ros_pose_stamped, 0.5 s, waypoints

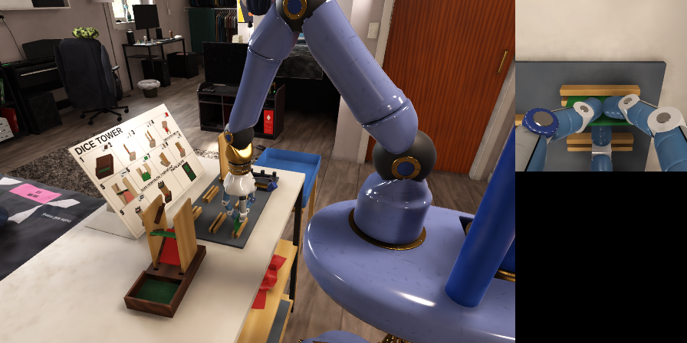R 429 -46 58, 1 1 -100, 47 88 1, 5, tips 0 -7 147, 9 5 146, -13 8 147. Base. Camera 146 595 594, 30 -82 -49, -94 -34 0
pose: {position: {x: 0.4291, y: -0.0462, z: 0.0580}, orientation: {x: 0.241, y: 0.970, z: 0.005, w: 0.004}}
gripper: {position: 0.0053}
thumb: {thumb_x: 0.0000, thumb_y: -0.0070, thumb_z: 0.1469}
index: {index_x: 0.0089, index_y: 0.0052, index_z: 0.1464}
middle: {middle_x: -0.0125, middle_y: 0.0077, middle_z: 0.1473}
base: {forward: 0.0000, left: 0.0000, turn_left: 0.000}

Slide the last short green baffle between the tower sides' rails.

pose: {position: {x: 0.4294, y: -0.0460, z: 0.0654}, orientation: {x: 0.241, y: 0.970, z: 0.005, w: 0.004}}
gripper: {position: 0.0132}
thumb: {thumb_x: 0.0000, thumb_y: 0.0093, thumb_z: 0.1357}
index: {index_x: -0.0160, index_y: -0.0092, index_z: 0.1293}
middle: {middle_x: 0.0141, middle_y: -0.0086, middle_z: 0.1291}
